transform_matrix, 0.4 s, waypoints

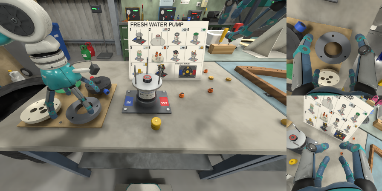R 450 -215 287, 70 10 -71, -15 -95 -29, 40, tips 0 -27 123, 27 0 123, 0 27 123, -27 0 123. L 380 220 86, 0 0 -100, -57 -82 0, 126, tips 0 72 123, 72 0 123, 0 -72 123, -72 0 123. Base. Head 1 42. Camera 159 1 314, 74 1 -67, 1 -100 0
right matrix: 0.697 -0.152 0.701 0.450 -0.310 -0.945 0.104 -0.215 0.646 -0.289 -0.706 0.287; gripper: 0.040; thumb: 0.000 -0.027 0.123; index: 0.027 0.000 0.123; middle: 0.000 0.027 0.123; ring: -0.027 0.000 0.123
left matrix: 0.819 -0.573 0.002 0.380 -0.573 -0.819 -0.004 0.220 0.004 0.002 -1.000 0.086; gripper: 0.126; thumb: 0.000 0.072 0.123; index: 0.072 0.000 0.123; middle: 0.000 -0.072 0.123; ring: -0.072 0.000 0.123
base: 0.000 0.000 0.000
head: 0.012 0.738

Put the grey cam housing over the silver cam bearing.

right matrix: 0.697 -0.152 0.701 0.450 -0.310 -0.945 0.104 -0.215 0.646 -0.290 -0.706 0.287; gripper: 0.041
left matrix: 0.819 -0.573 0.002 0.383 -0.573 -0.819 -0.004 0.220 0.003 0.002 -1.000 0.043; thumb: 0.000 0.072 0.124; index: 0.072 0.000 0.124; middle: 0.000 -0.072 0.124; ring: -0.072 0.000 0.124
